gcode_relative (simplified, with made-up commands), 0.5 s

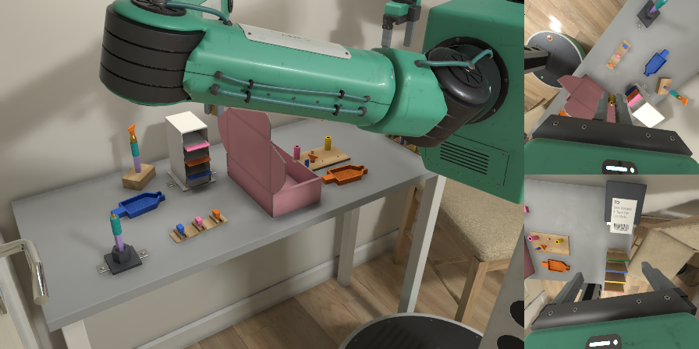R 435 -320 265, 0 0 -100, 0 -100 0, 110. L 492 301 269, 1 -1 -100, 96 28 1, 14. Base. Camera -179 882 667, 58 -62 -53, -73 -68 0

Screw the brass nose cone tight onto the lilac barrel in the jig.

T1 G91 G1 X-0.1 Y0.4 Z0.1
T2 G91 G1 X14.7 Y126.4 Z-62.5 A-0.4 B0.3 C20.0 S0.0
